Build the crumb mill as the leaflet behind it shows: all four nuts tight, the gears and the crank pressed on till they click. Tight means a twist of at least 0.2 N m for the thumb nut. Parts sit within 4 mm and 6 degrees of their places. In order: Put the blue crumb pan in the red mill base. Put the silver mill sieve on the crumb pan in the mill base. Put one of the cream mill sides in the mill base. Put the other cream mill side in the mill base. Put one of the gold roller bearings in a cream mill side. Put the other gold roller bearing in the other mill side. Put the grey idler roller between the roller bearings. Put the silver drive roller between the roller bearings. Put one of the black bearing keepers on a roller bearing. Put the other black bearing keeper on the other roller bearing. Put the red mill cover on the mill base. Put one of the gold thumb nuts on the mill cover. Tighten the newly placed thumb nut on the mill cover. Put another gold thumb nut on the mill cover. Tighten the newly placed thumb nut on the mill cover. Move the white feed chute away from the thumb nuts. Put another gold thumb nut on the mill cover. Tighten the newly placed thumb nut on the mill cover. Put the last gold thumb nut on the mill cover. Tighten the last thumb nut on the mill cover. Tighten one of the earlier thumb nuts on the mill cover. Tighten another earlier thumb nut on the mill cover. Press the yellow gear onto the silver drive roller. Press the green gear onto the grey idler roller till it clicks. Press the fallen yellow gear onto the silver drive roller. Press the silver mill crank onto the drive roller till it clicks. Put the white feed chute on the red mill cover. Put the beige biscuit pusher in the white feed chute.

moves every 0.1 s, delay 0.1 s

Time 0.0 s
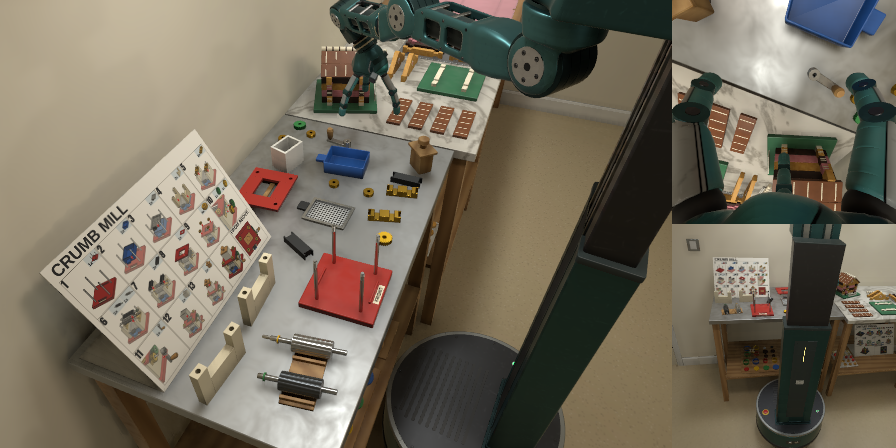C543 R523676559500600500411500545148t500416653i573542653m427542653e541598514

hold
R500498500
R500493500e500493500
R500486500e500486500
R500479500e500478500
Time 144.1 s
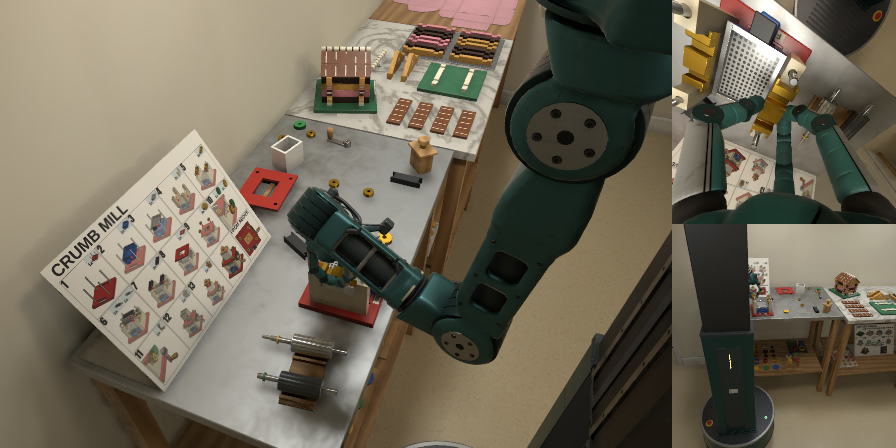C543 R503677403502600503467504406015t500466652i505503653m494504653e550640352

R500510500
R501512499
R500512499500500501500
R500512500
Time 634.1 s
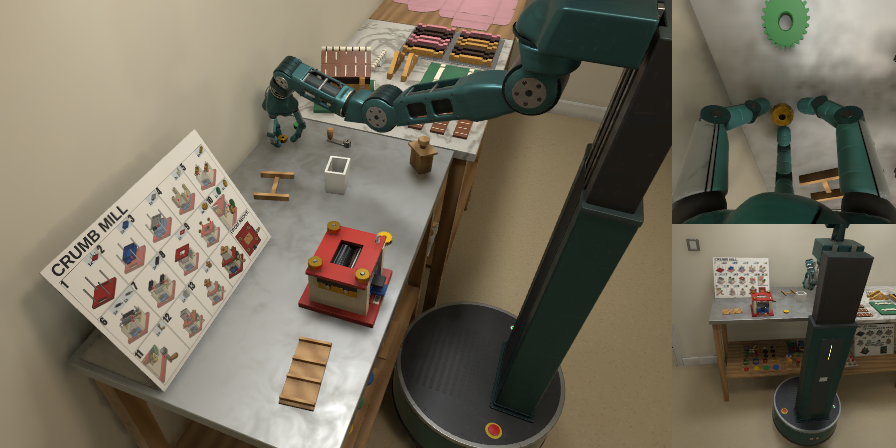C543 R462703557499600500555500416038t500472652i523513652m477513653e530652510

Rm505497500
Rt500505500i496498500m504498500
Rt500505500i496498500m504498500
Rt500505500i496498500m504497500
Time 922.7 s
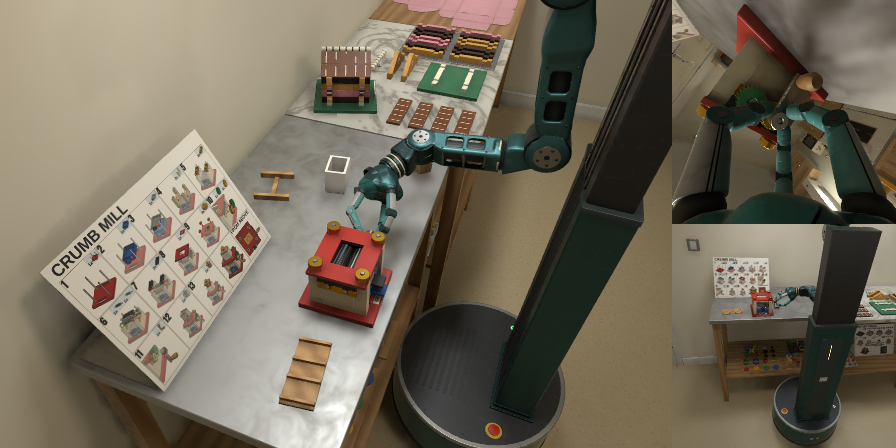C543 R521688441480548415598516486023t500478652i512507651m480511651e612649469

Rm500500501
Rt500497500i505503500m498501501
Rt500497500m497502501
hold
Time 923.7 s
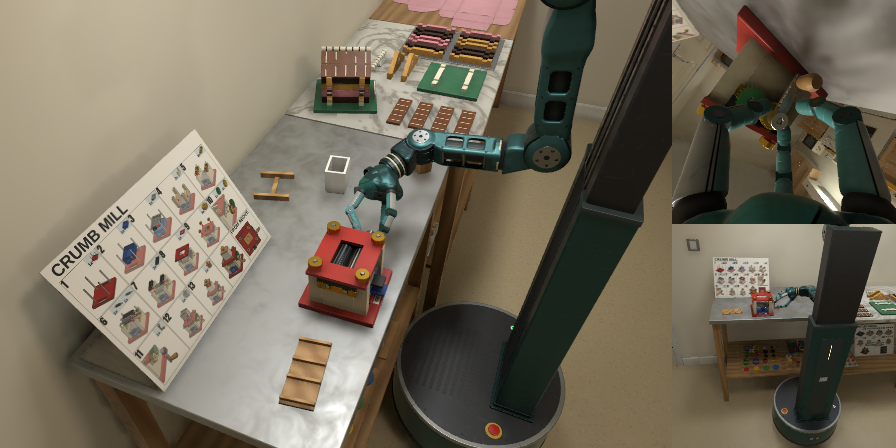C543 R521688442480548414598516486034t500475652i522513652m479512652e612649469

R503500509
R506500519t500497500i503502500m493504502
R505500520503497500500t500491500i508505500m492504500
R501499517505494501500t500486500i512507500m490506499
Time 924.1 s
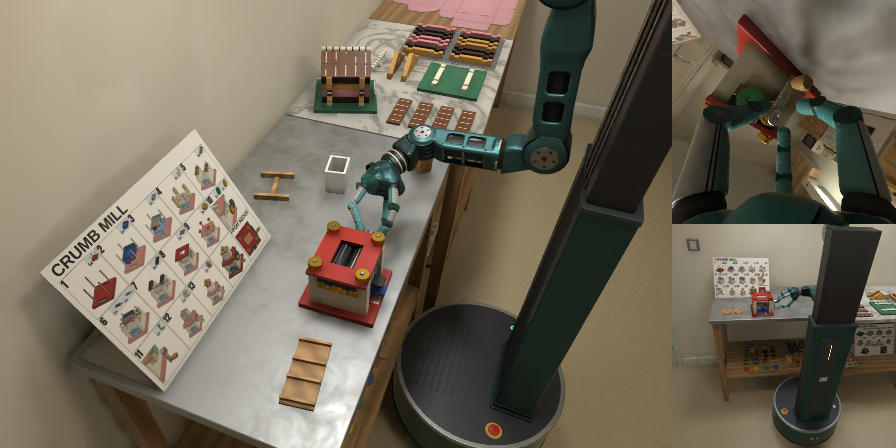C543 R523688448481549415598516488043t500471652i525514652m472516654e610649468

R497499514508491502500t500483500i515508500m488507499
R495499511510488502500
R493497510512487503500i507504500
R493497511513487503500
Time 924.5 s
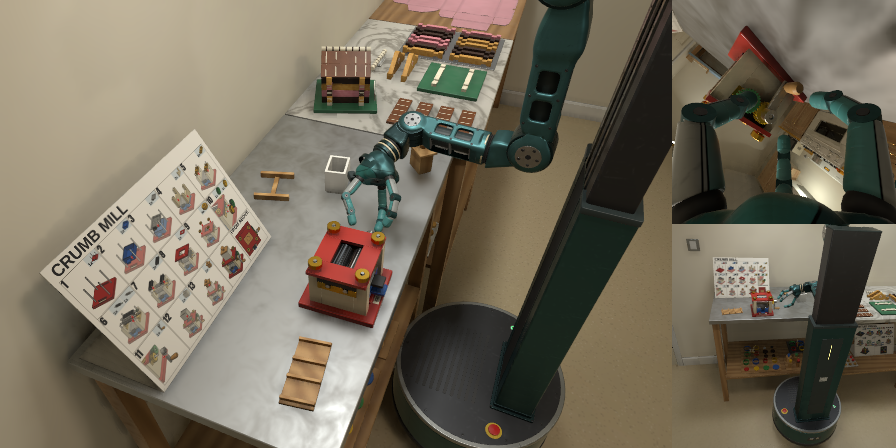C543 R521687453492560421598521506073t500455652i539522652m461522653e602650471

R493497512513487503500
R494496513513487503500
R494496514513487503500
R493496514513487503500
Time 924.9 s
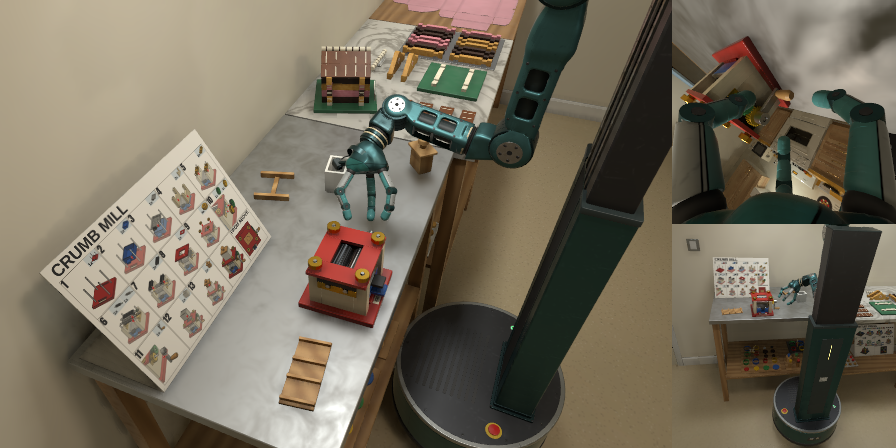C543 R519686459503575434593522529075t500454652i540523652m460523653e594650475

R493495515513487503500
R494494516513487504500
R494494517513488504500
R494495517512488504500
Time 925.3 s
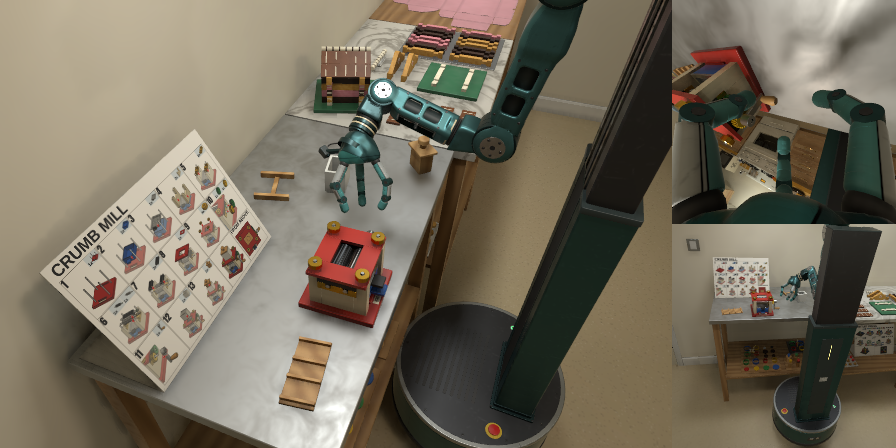C543 R516684468510588453583518553075t500454652i540523652m460523653e586649479

R493495517512487504500
R493494517513487505500
R493494518513488505500
R493495518512488505500
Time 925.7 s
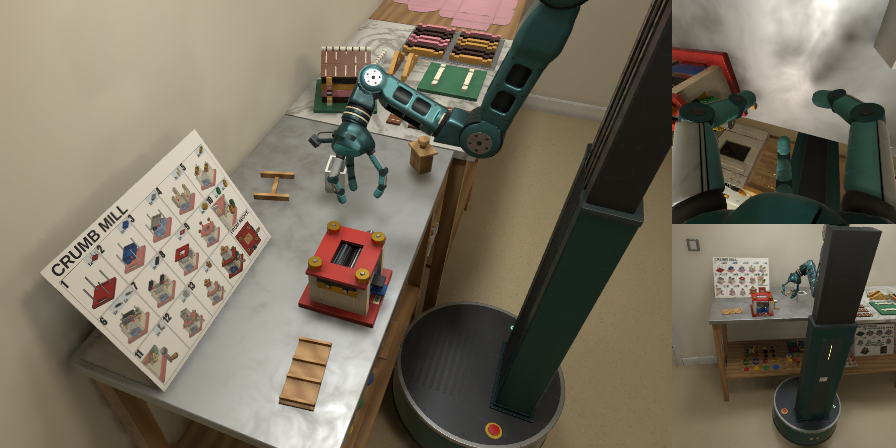C543 R513682476510596473570513570075t500454652i540523652m460523653e579647481

R493496518512487506500
R493496519512487506500
R493497519512488506500
R492497520512488506500
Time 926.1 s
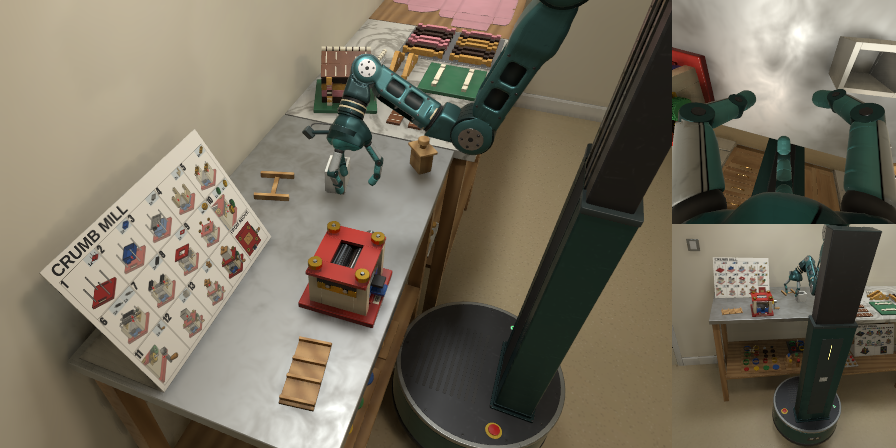C543 R510681484505599490556506583075t500454652i540523652m460523653e575646482

R492497520512487506500
R493498520512487506500
R493500521511488506500
R493501521511488506500
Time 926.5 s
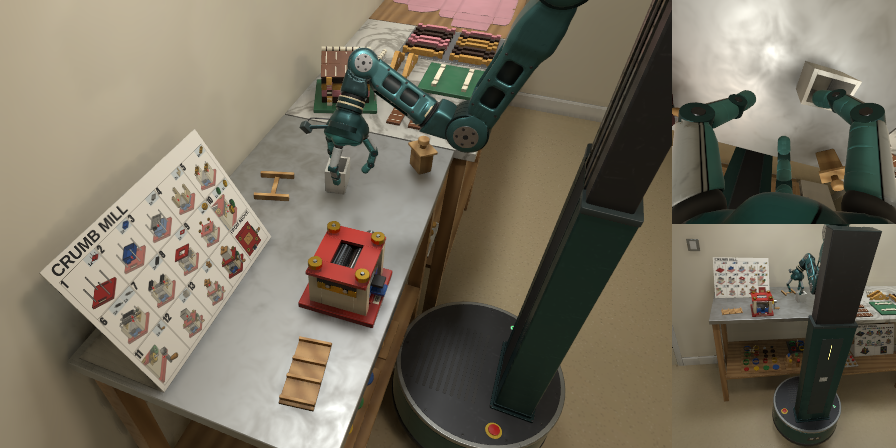C543 R506680493496600507539495592075t500454652i540523652m460523653e573646483

R494501520511488506500
R495501519510490505500
R496502516508492503500
R496503514507493503500
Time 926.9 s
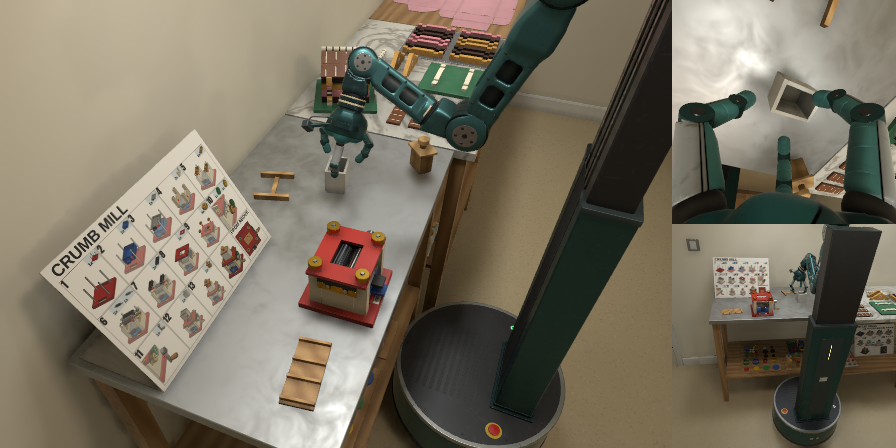C543 R504681502487597520525484595075t500454652i540523652m460523653e573646484

R497503511505495502500
R499503508504496501500
R499502504
hold
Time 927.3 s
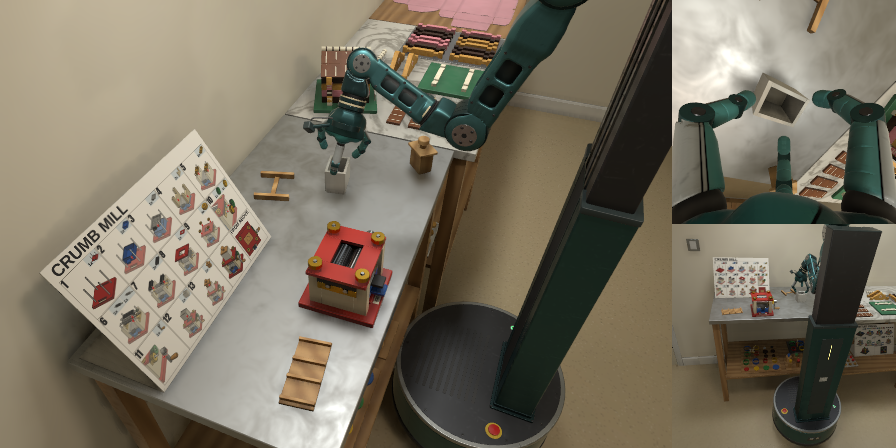C543 R503682505483595525520479596075t500454652i540523652m460523653e573646484

hold
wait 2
R500508501501501501500
R501516501
R501519500
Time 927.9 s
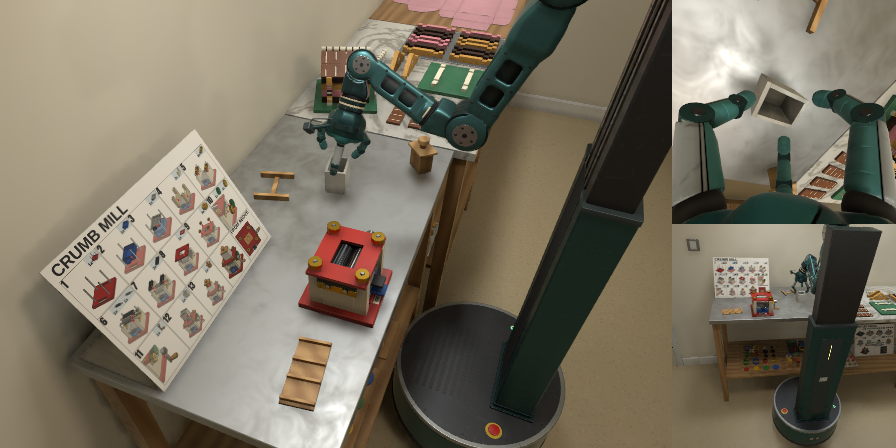C543 R503685506483595526521478595075t500454652i540523652m460523653e575646483

R500517500
R500514500
R500511500
hold
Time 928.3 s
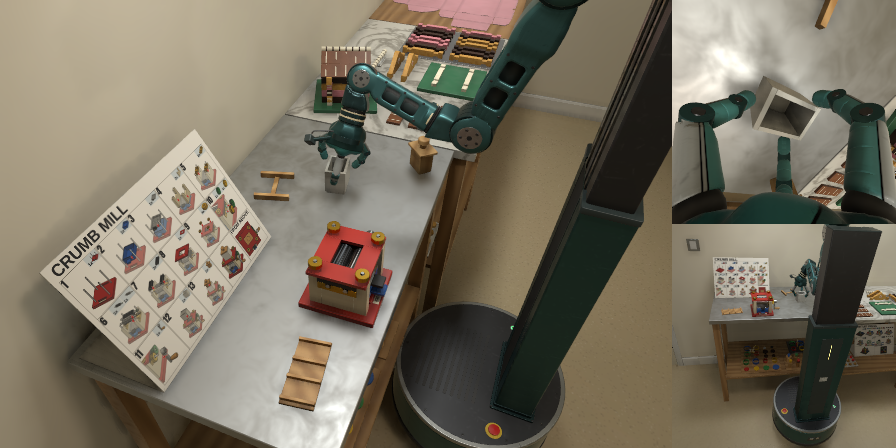C543 R503691506482595526521478595075t500454652i540523652m460523653e576647483

hold
R500500500
Rt500505500i496498500m505497500
hold
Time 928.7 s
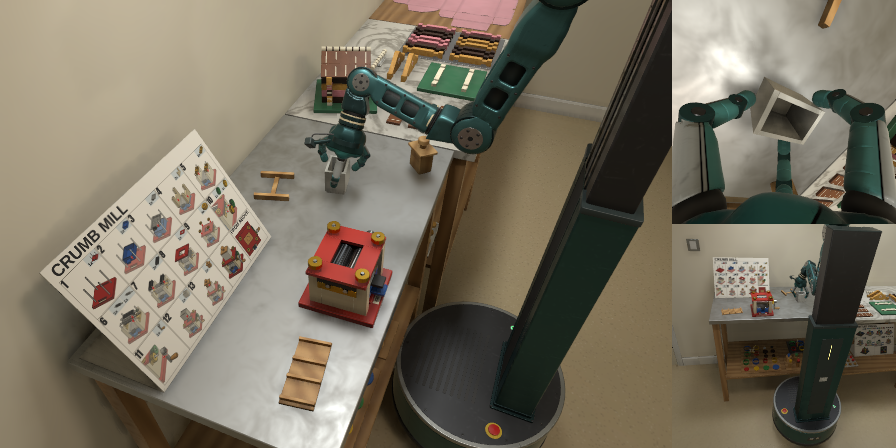C543 R503692506482595526521478595071t500457652i538522652m462522653e576647483

Rt500505500i496498500
Rt500505500i496498500m505497500
Rt500505500i496498500m505497500
Rt500505500i496498500m505497500
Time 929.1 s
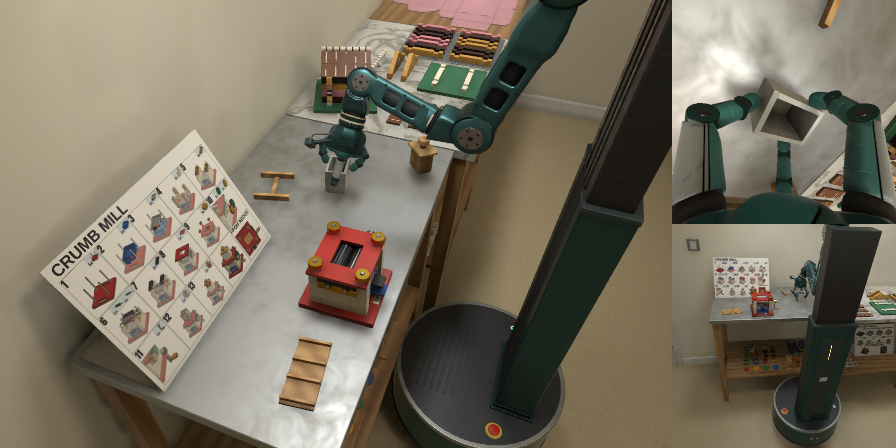C543 R503692506482595526521478595062t500462653i535520653m467519653e576647483

Rt500502499m504498498
Rt500506498i491495498m509495497
Rt500511497i485492496m514492495
Ri485491495m514492495
hold
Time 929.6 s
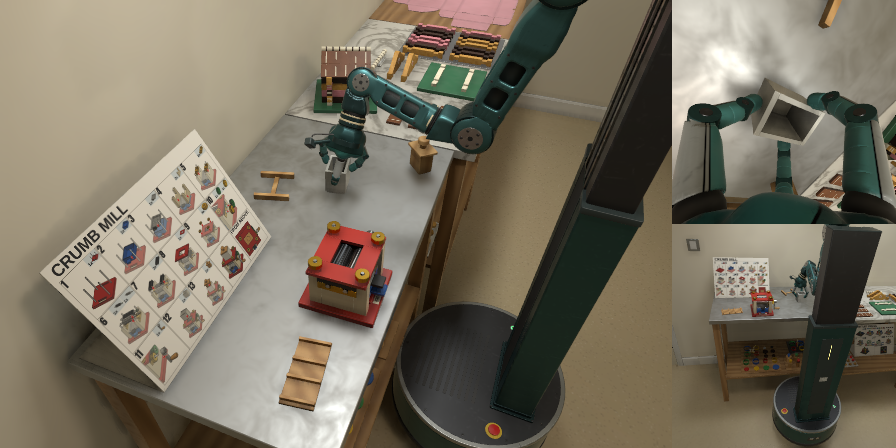C543 R503692506482595526521478595059t500463652i534520652m468518652e576647483

hold
R500498500m514492496
R500496500
R500492500
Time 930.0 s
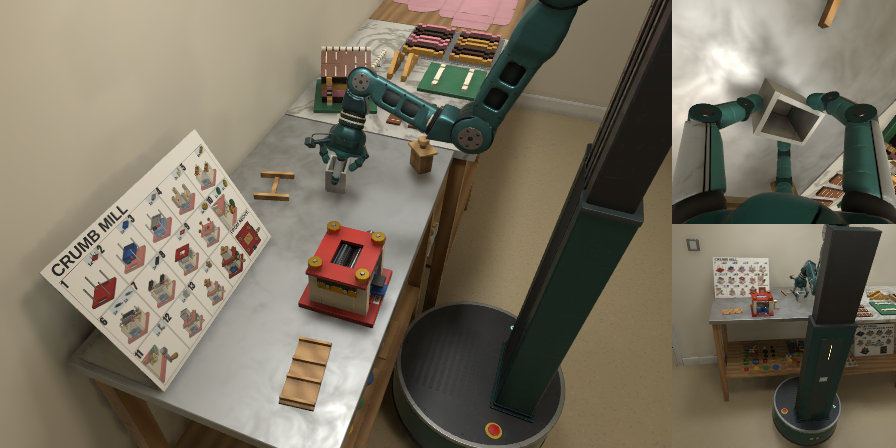C543 R503692506482595526521478595059t500463652i534519652m468518652e576647483

R500486500
R499477499
R499469498
R497468488500501500500
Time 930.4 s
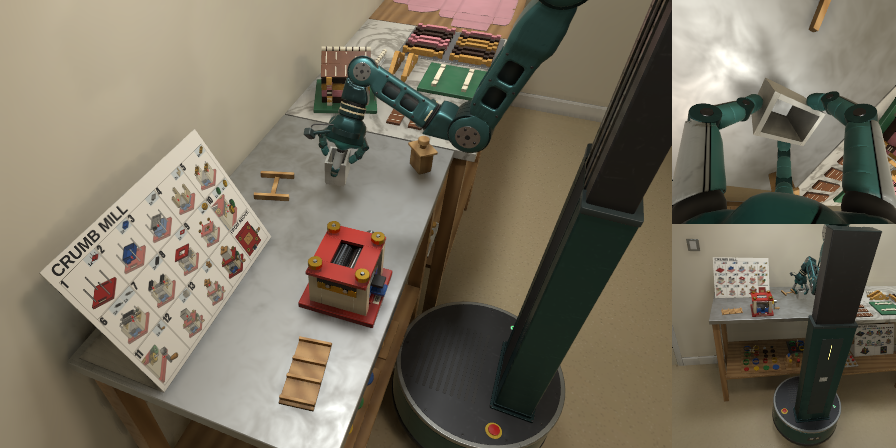C543 R503682505482595526521478595059t500463652i534519652m468518652e574646483

R494470471499502500500
R493473458499503499500
R494476453500505498500
R494477451500506499500
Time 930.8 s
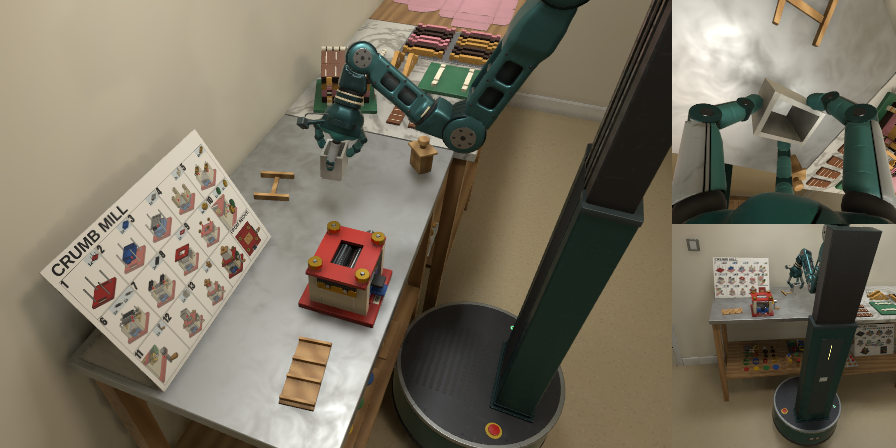C543 R500670489485595526525478594059t500463652i534519652m468518652e569645479

R495476451500507500500
R497477451500508500500
R498477451500508501500
R499479450500507501500
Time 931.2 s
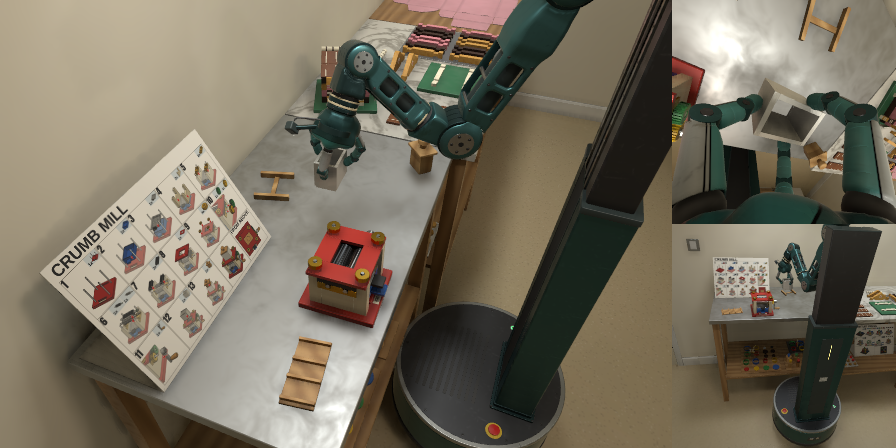C543 R499660468487595529536477591058t500464652i533519652m468518652e564643471

R500481449500505502500
R502484448499504502500t500506498m515492495
R505488448m515492495
R508492449499500501500m515492495
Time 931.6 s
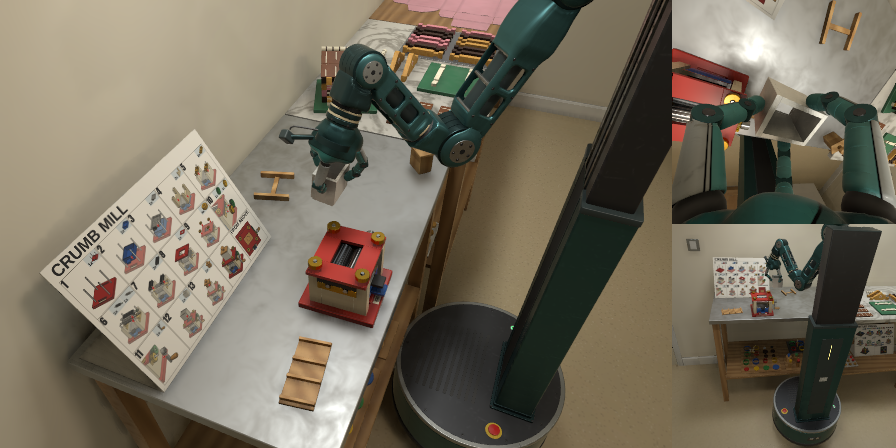C543 R500653445487595529542479588056t500466651i533519652m468518652e560640460

R510497452499499501500i486493496m515492495
R511501456499497500500i486493496m515493495
R512505462499496499500i486493496m515493495
R512509469500496499500i486494496m515493495
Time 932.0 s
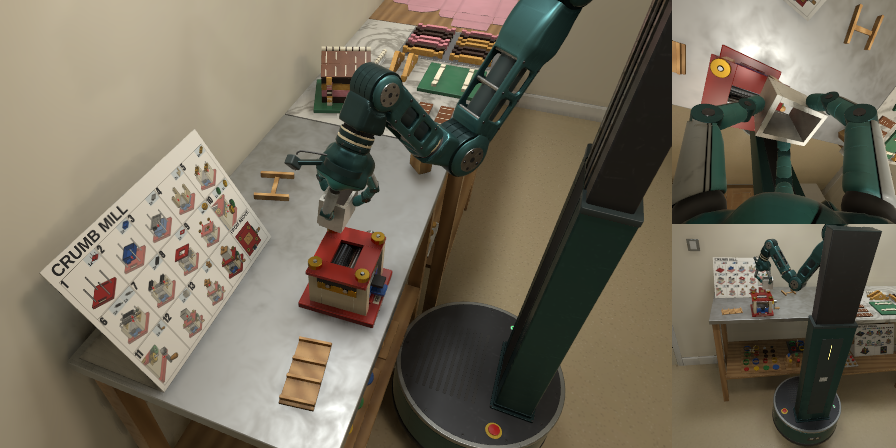C543 R505653426486595528539479590056t500466651i533519652m468518652e562639451

R510512476500496499500i486494496m515493495
R508514484500497499500i486494496m515493495
R505514491500498499500i486494496m515493495
R503510496i486494496m515493495
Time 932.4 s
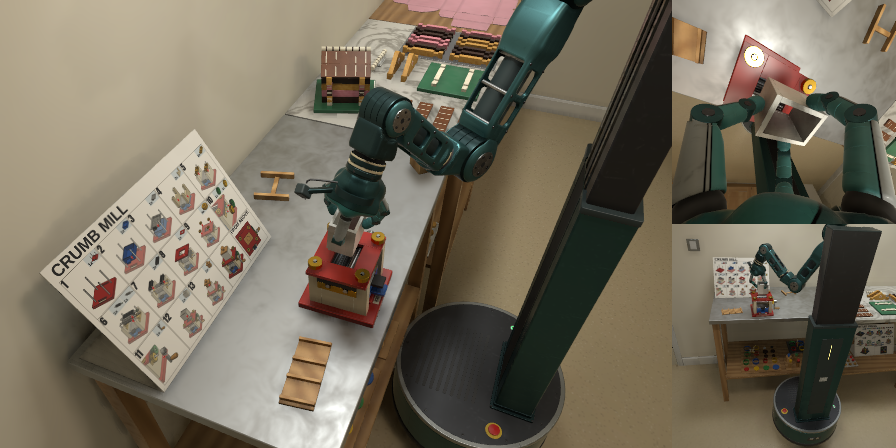C543 R508659418487595528535478591056t500466651i533519652m468518652e565639449

R501504499499499500500i486494496m515493495
Ri486494496m515494495
Ri486495496m515494495
Ri485495496m515494495
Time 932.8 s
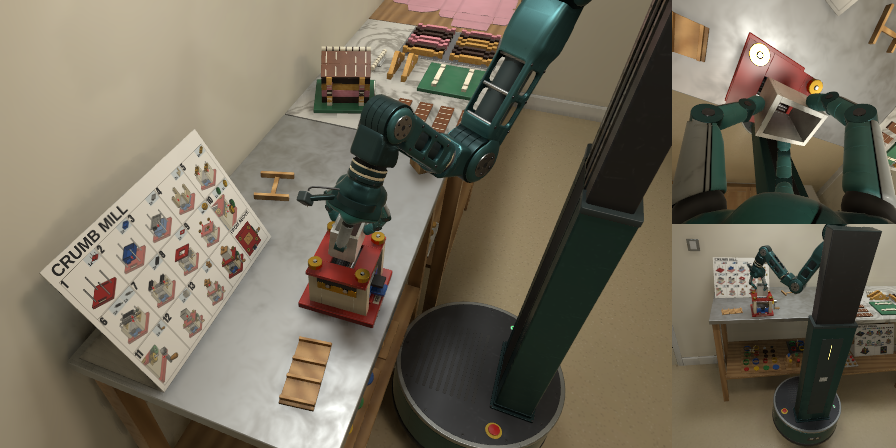C543 R508660417486595527534479592056t500466651i533519652m468518652e566640450

Ri485495496m515494495
Ri485495496m515494495
Ri485495496m515494495
Ri485495496m515494495
R499501500500500499500i485495496m516494495
R498502499499501496500i485495496m516495495
R498502499498501495500i485496496m516495495
R498502499498500496500i485496496m516495495
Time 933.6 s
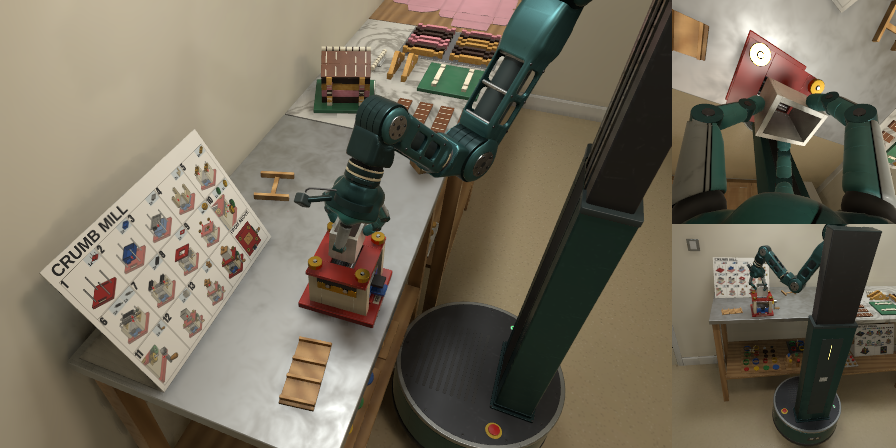C543 R508661417491596526534478592056t500466651i533519652m468518652e564639450

R499502499499500497500i485496496m516495495
Ri485496496m516495495
R500500500i484496496m516495495
R500502500i484496496m516495495
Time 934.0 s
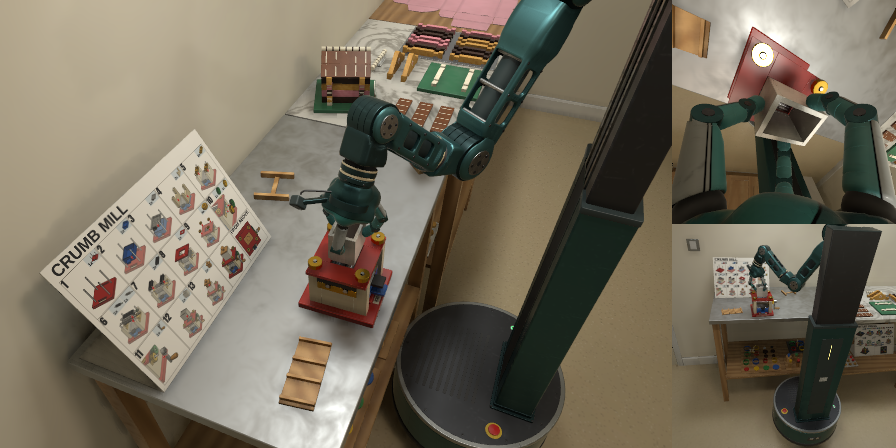C543 R508662417493597525533478592056t500466651i533519652m468518652e563639450

Ri484496496m516495496
Ri484496496m516495496
Ri484496496m516495496
Rt500505499i484496496m517495495
Ri484496496m517495495
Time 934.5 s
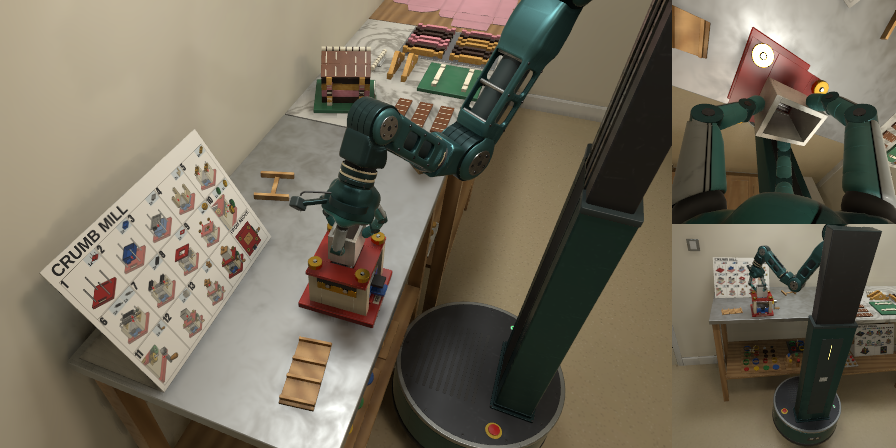C543 R508662417493597525533478592056t500466651i533519652m468518652e563639450

Ri484496496m517495495
Ri484496496m517495495
Ri484496496m517495495
Ri484496496m517495495
Ri484496496m517495495
R500501500499499500500i484496496m517495495
R500502500i484496496m517495495
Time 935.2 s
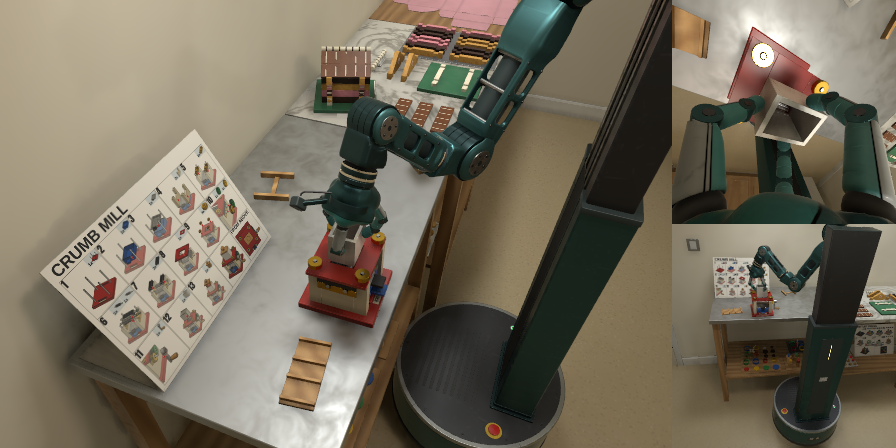C543 R508663417493597524532479592056t500466652i533519652m468518652e563639450

R501503501i484496496m517495495
R501504500i483496496m517495495
R500503500i483497496m517495495
R500502500i483497495m517495495
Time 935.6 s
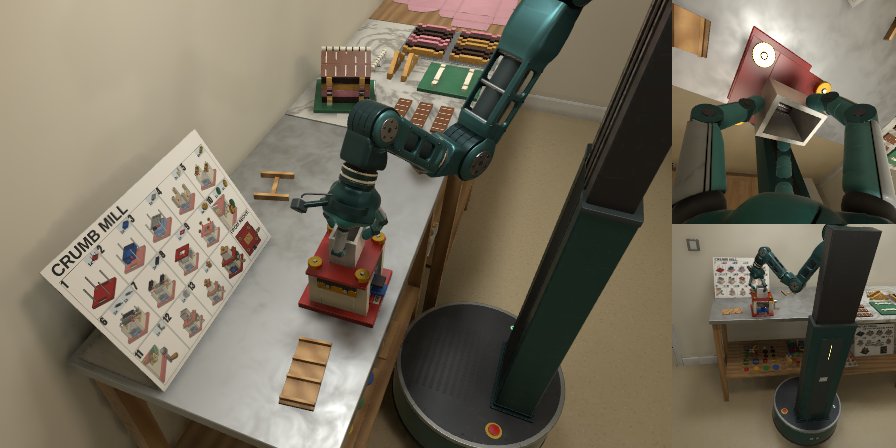C543 R508664417493597524532479592056t500466652i533519652m468518652e564639451

R500501500i483497495m517496495
Ri483497495m517496495
Ri484497496m516496495
Rt500504498i484497496m516496495
Ri484497496m516496495
Ri484497496m516496495
Rt500504499i484498496m516496495
Ri484498496m516496495
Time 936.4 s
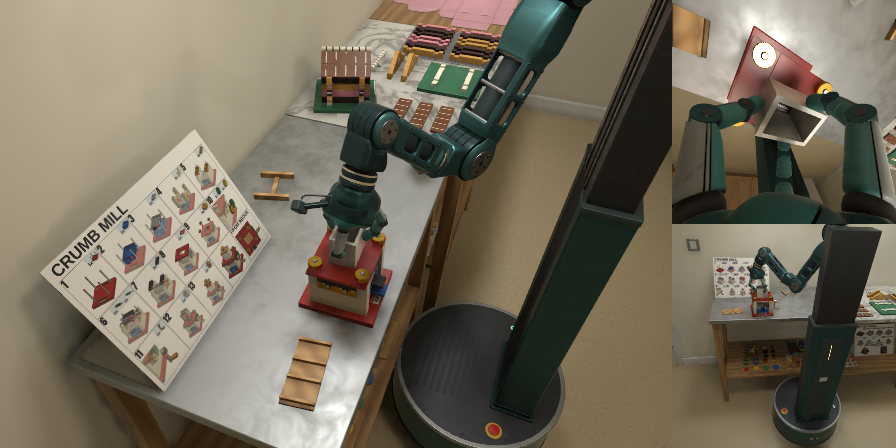C543 R508664417493597524532479592056t500465651i533519651m468518652e564639451

Ri484498496m516496495
Ri484498496m516496496
Ri484498496m516496496
R500499499i484498496m516496496
Ri483497496m517496495
Ri483497496m517496495
Ri484497496m517496495
